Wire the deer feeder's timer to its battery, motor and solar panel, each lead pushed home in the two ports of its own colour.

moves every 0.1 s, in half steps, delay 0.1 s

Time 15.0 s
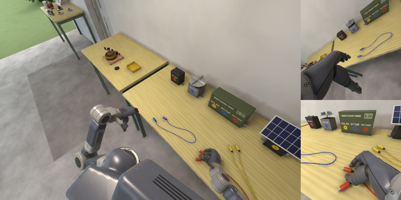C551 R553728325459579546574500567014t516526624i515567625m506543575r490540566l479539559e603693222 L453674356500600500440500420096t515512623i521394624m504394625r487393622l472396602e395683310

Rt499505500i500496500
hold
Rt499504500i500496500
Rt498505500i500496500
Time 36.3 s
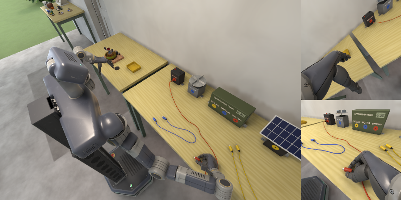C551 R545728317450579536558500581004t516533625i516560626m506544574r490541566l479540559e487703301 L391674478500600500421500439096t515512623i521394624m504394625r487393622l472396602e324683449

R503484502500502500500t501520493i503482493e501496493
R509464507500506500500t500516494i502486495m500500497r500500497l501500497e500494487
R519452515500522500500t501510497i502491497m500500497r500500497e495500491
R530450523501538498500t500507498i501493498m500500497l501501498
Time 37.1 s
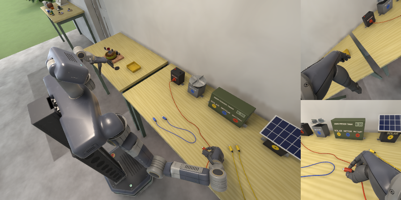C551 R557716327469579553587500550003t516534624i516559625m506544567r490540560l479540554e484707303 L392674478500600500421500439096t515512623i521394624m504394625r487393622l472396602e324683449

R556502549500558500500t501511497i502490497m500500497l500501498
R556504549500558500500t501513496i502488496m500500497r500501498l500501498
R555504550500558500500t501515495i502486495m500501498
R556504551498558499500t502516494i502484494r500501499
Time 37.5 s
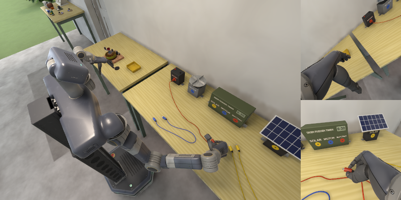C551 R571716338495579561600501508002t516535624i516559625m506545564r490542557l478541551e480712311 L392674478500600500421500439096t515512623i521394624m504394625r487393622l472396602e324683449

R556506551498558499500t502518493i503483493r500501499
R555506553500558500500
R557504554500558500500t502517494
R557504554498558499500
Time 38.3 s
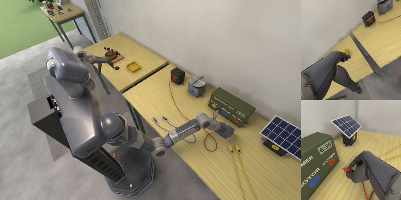C551 R598717361543579543571500430002t516535624i516559625m506545563r490543556l478542551e487710331 L392674478500600500421500439096t515512623i521394624m504394625r487393622l472396602e324683449

R537508531500524500500t502515495i502486495
R527506521500510500500t502513496i502488496m500500499
R513504510t501507498i501493498
hold
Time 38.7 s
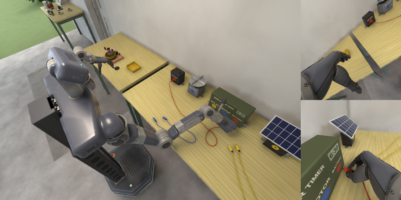C551 R605719367549579536560500420003t516535624i516559625m506545563r490543556l478542551e495702339 L392674478500600500421500439096t515512623i521394624m504394625r487393622l472396602e324683449

Rt501508498
hold
hold
hold
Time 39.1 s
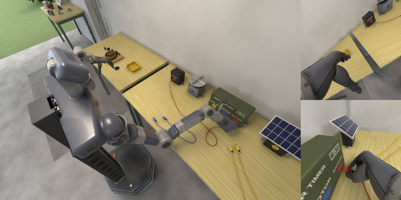C551 R605719367549579536560500420003t516534624i516559625m506545562r490543556l478542551e495702339 L392674478500600500421500439096t515512623i521394624m504394625r487393622l472396602e324683449

hold
R500500497
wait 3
R506500502t502510497i501491497m500500501
R515498507
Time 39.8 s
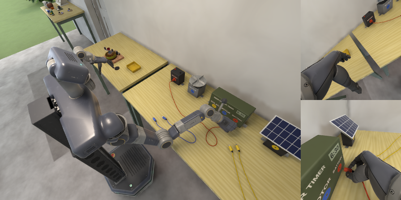C551 R606719367549579536560500420003t516534624i516559625m506545562r490543556l478542551e495702339 L392674478500600500421500439096t515512623i521394624m504394625r487393622l472396602e324683449

R515498509
R511500509
hold
Rt503511497i502490497
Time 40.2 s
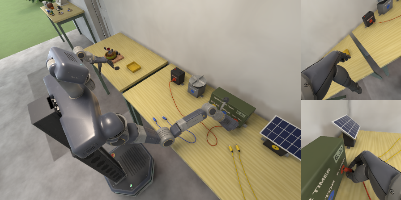C551 R608718369549579536560500420003t515535624i516559625m506545563r490543556l478542551e498699341 L392674478500600500421500439096t515512623i521394624m504394625r487393622l472396602e324683449

Rt503514496i502488496
Rt503516495i502485495
Rt504518493i503482493
R503502502t504520492i504480492
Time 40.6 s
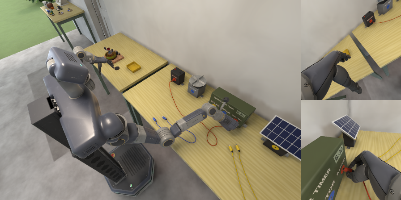C551 R608718369549579536560500420002t515535624i516559625m506545563r490543556l478542551e498699341 L392674478500600500421500439096t515512623i521394624m504394625r487393622l472396602e324683449

R505502504t504521491i504479491
R504500505
Rt505520492i502478490
hold
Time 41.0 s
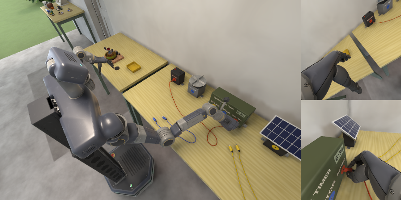C551 R609718369549579536560500420001t515536623i518560625m506545563r490543556l478542551e498698341 L392674478500600500421500439096t515512623i521394624m504394625r487393622l472396602e324683449

hold
R504500511500502500500t506524490i503475489
R506500515500504500500t506526488i503473487
R507500521498506499500t507527488
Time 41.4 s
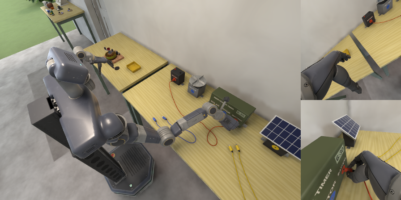C551 R609718370549580535558500419001t514536624i516559625m506545563r490543556l478542551e498698342 L391674478500600500421500439096t515512623i521394624m504394625r487393622l472396602e324683449

R508500522500506497500
R508500519501502498500
hold
hold
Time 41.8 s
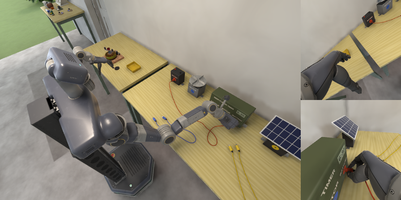C551 R609718370550580532555499416001t513537623i516560625m506545563r490543556l478542551e500695344 L391674477500600500421500439096t515512623i521394624m504394625r487393622l472396602e324683449

R506502518t509525489
R506500518501498498500
R506498518501500498500
R504494518
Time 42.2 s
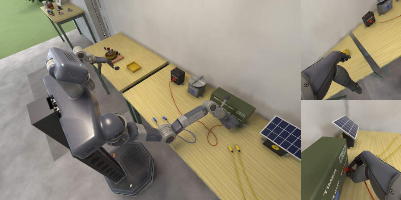C551 R610718371550580532554500416001t515537623i516560625m506545563r490543556l478542551e500695344 L391674478500600500421500439096t515512623i521394624m504394625r487393622l472396602e324683449

hold
hold
R500496513
R498496506t509525489
R494496501
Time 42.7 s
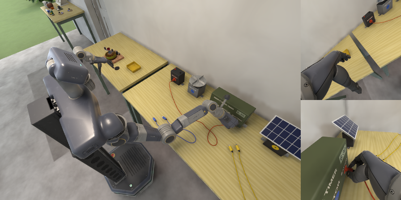C551 R610718371550580532554500416000t515538623i516560625m506545563r490543556l478542551e500695344 L392674478500600500421500439096t515512623i521394624m504394625r487393622l472396602e324683449

R491496498
R494496498
hold
hold
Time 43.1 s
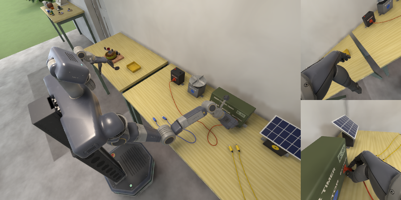C551 R609718371551580533555500416001t518537624i517560625m506545563r490543556l478542551e499697343 L392674478500600500421500439096t515512623i521394624m504394625r487393622l472396602e324683449

R496496502t503513495i502485494
R498494503t499500500i500499500
Rt500498500i500501500
Rt501497500i500502500
Rt501496500i500503500
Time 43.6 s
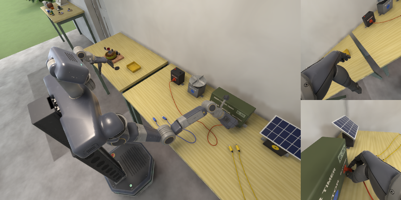C551 R609717371551580533555500416003t517536624i516563626m506545563r490543556l478542551e499696343 L392674478500600500421500439096t515512623i521394624m504394625r487393622l472396602e324683449

Rt500492500i500506499m500500502r500499502l500499501
Rt498493500i499506499m500497504r500497503l501497503
Ri499503500m500498507r500498506l501498505
R494496495t498497500m500499508r500499504
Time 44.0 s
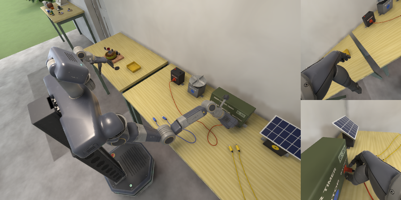C551 R609717371551580533555500416013t517528624i516568625m506544566r490540558l478540553e499696343 L392674478500600500421500439096t515512623i521394624m504394625r487393622l472396602e324683449

R483480486r500500503l500500502
R471462475t499499501m500500502r500500502l500500502
R460448466m500500502r500500502
R457446464r500500502
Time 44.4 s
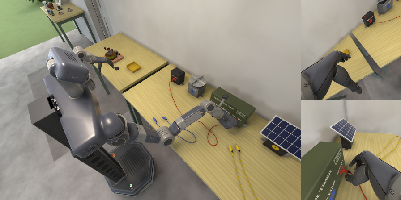C551 R604711368551579533555500416015t515526624i516569626m506543572r490540563l478539557e497699342 L392674478500600500421500439096t515512623i521394624m504394625r487393622l472396602e324683449

R462458470r500500502l500500502
R472472478r500500502
R484486488r500500502
Rl501500501
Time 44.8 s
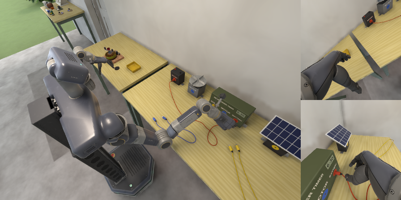C551 R597702362551579533555500416015t515526625i516569626m506543574r490540565l478539559e494703339 L392674478500600500421500439096t515512623i521394624m504394625r487393622l472396602e324683449

hold
hold
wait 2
Re503498492
R498498499500496500500
